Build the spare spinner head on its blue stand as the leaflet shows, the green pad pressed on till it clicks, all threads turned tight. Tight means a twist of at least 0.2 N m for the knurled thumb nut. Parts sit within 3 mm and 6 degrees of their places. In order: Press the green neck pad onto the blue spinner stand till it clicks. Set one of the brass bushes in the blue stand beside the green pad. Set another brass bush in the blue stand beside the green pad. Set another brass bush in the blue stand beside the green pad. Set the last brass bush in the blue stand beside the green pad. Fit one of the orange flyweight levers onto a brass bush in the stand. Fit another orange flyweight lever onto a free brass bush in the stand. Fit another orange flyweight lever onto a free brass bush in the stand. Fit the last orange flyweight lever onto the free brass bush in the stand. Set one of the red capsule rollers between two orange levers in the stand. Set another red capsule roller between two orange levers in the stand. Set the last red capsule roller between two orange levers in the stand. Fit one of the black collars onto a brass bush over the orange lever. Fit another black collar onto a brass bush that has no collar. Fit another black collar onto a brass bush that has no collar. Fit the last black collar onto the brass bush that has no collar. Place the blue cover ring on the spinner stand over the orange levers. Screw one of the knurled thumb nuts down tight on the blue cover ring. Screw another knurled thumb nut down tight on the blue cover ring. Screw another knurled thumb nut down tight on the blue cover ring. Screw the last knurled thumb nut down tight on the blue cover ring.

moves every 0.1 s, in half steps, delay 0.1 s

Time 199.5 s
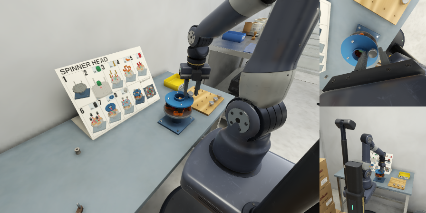C537 R534593393500600500597500525035e561478337

R502500499500380500500
R500500500500382500500
R500500500500382500500
R500500500500382500500
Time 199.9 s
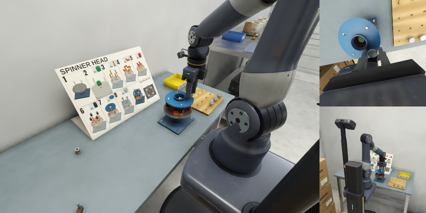C537 R534594393500600500541500591035e561478337

R501498502500380500500
R501498502500380500500
R500500500502380499500
R500500500502380499500
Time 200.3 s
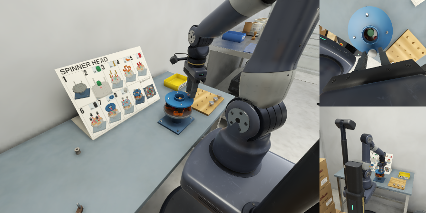C537 R535593393500600500455500590035e561478337

R500500500500380500500
R501500502500396500465
R501500502500478500500
R500500500500568500500
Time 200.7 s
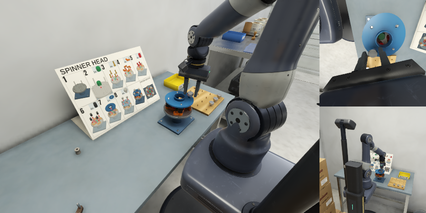C537 R535593393500600500406500534029e561478337

R502500499500612500500
R502500499500618500500
R500500500500618500500
R500500500500618500500
